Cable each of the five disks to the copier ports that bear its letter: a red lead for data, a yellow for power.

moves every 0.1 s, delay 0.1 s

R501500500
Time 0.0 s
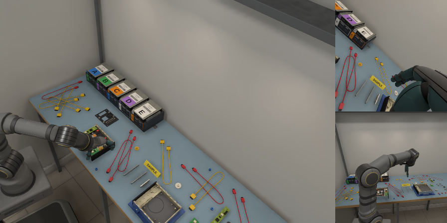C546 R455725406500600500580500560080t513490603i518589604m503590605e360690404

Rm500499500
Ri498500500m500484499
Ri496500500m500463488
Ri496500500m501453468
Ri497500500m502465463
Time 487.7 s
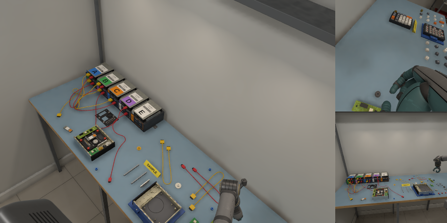C546 R599764369506586551545543422009t515524591i515555592m505536563e548696296

B500468500
B500474500
B499479500
B500485500
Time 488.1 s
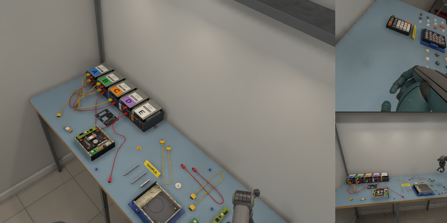C546 R608764360506586551545543422009t515524591i515555592m505536563e558696287

B500491500
hold
hold
hold
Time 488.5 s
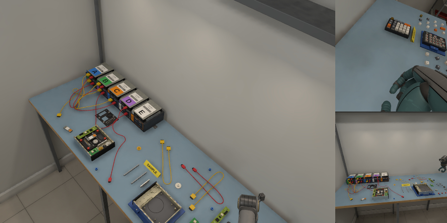C546 R611764357506586551545543422009t515524591i515555592m505536563e561696284

hold
hold
R500496500
R500491500
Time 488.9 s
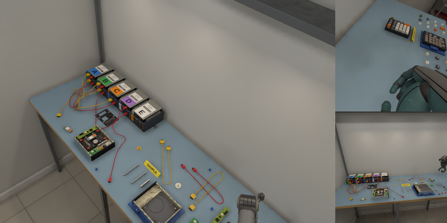C546 R611764357506586551545543422009t515524591i515555592m505536563e561696284

R500486500
R500483499
R501483499
R501485499
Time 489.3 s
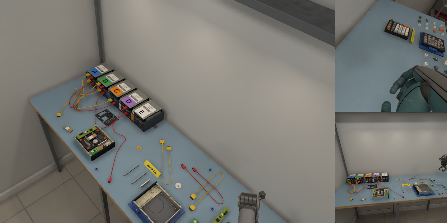C546 R611760357506586551545543422009t515524591i515555592m505536563e560695284

R501489500
hold
hold
hold
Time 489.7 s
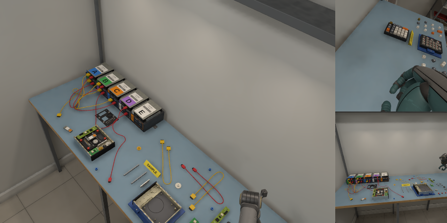C546 R611757357506586551545543422009t515524591i515555592m505536563e560694283

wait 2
Re497498502
Re493496504
hold
R501499501500499499500
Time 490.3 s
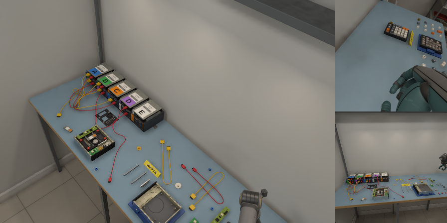C546 R611757357506586551545543422009t515524591i515555592m505536563e559694284

R502499503501498497500
R505498509502494493500
R507496515504489488500
R509492524506483482500
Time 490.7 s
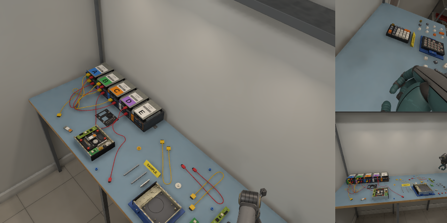C546 R612756358507585552549542424009t515524591i515555592m505536563e558693285

R509489531508478478500
R506487537509474476500
R502486540509471476500
R497484541509469477500
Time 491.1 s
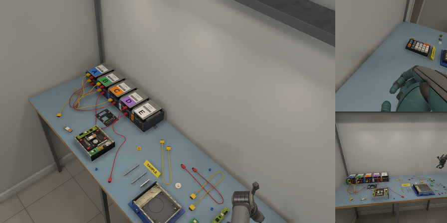C546 R615753368513579560573534440009t515524591i515555592m505536563e556692285

R492483542509468478500
R487483542508467480500
R482484542508466481500
R478485541508465483500
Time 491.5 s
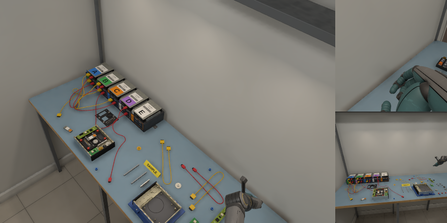C546 R612748381509571570594518470009t515524591i515555592m505536563e553690285

R475486540508465484500
R472486538508464485500
R469488537507464486500
R469490533507465487500
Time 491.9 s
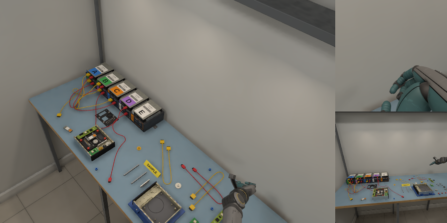C546 R604744393493565576600502507009t515524591i515555592m505536563e553690285

R470492530507467488500e498503512
R471493527506467489500e491503517
R469495525505465489500e493506519
R468497523504463489500e502512517
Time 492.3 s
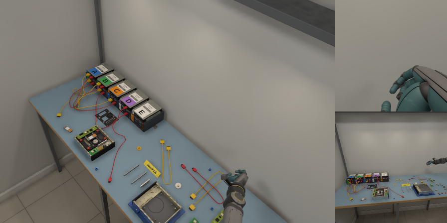C546 R595741403475562574591488540009t515524591i515555592m505536563e553691288

R469499520504462489500e511518516
R471504516503461488500e514522517
R474511511502461488500
R477517506500461488500
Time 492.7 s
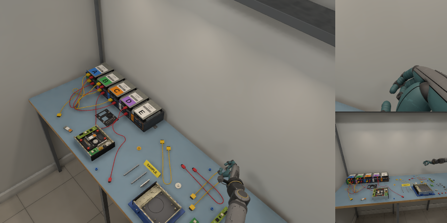C546 R585741409456564562566477571009t515524591i515555592m505536563e554695293

R480524500498461488500
R484530494496462488500
R487537488494463487500
R490542482491464487500
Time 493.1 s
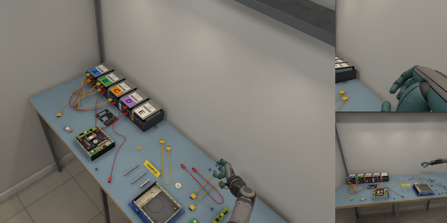C546 R578749409444572540530472591009t515524591i515555592m505536563e559705300

R493546476489466487500
R495547472487468487500
R497547469485470488500
R497546470486474489500
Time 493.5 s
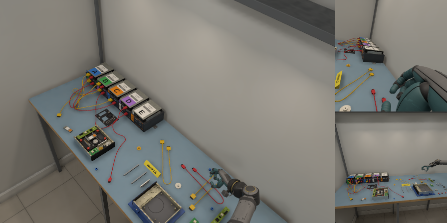C546 R576763401445583512493481598009t515524591i515555592m505536563e561718306

R495546474488480492500
R494544480492487495500
R493542487495493497500
R493537492
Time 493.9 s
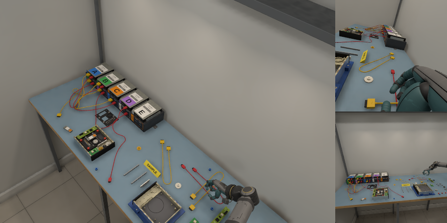C546 R575777393452587491471494596009t515524591i515555592m505536563e561730311

R494530496
R496521498
R497513499
R499507499
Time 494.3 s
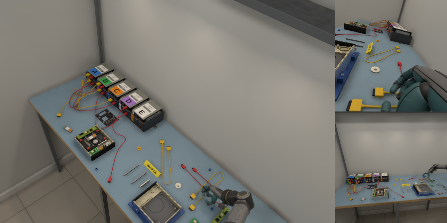C546 R573786392453587489470496595009t515524591i515555592m505536563e561731311

hold
hold
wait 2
R497503499
R494506498500499500500
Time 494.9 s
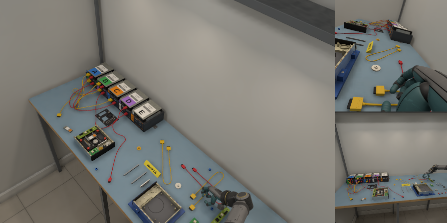C546 R573787392453587489470496595009t515524591i515555592m505536563e561731311

R487513497500498500500
R482519496500496500500
R479524495500496500500
R479526495500496500500
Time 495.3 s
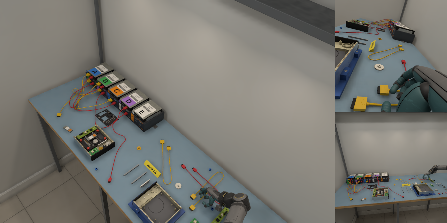C546 R570790391453587488468496595009t515524591i515555592m505536563e561729311

R484524496
R490520497500498500500
R495514498
R498510499
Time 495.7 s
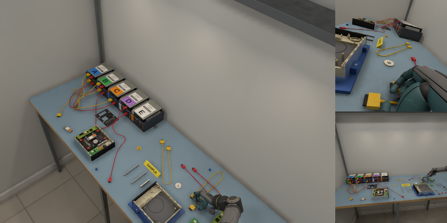C546 R564798390453587486465496594009t515524591i515555592m505536563e560729311

hold
hold
Rt500503500i500498500
Rt500505500i500496501
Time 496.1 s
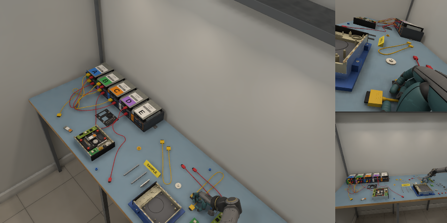C546 R564799390453587487465495593008t515524590i515554591m505536563e560730311

hold
R501504499499500500500i500496500
Ri500495500
Rt500501500i500495500
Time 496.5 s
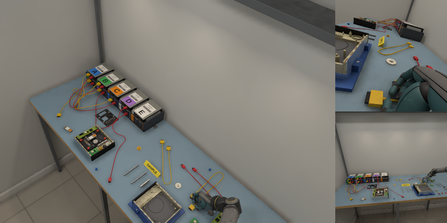C546 R564800390453588487464495593002t515529590i516550591m505536563e560731311

Rt499502500i500496500
Rt499503500i500496500
Rt499504500i501496500
Rt499504500i501496499
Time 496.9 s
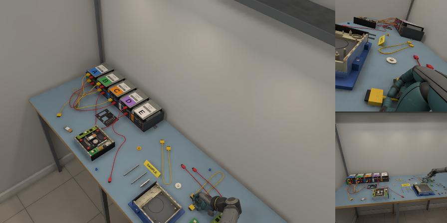C546 R564800390453587486464495593000t516530590i516545592m505536563e560731311

Rt499504500i501495499
R500501500t498505500
Rt499501499i500499499
Rt499504497i500496497m500500499
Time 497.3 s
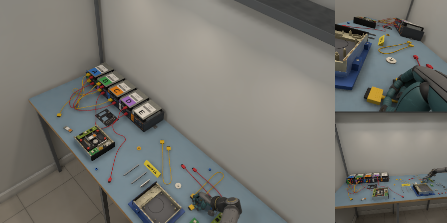C546 R564800390453587486464496593000t516531591i516543593m505536563e560731311

Rt499507496i501493495m501500497
Rt500510495i502491494
R500500500i502492495m500500497
R499498499m500500497
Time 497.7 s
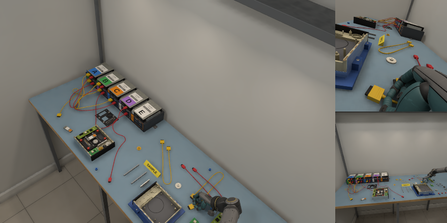C546 R564800390453587486464496593000t516531591i516543592m506536560e560731311

R499494498
R497488496m500500497
R496481495t499508496i501493495
R496480495t499505497i501495497m500500497
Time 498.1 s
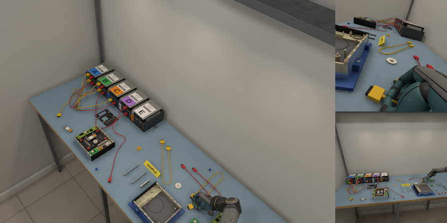C546 R563799390453587486465496593000t516531591i516543592m506537557e560729311

R496483496t499504498i500496498
R498489497m500501499
hold
hold
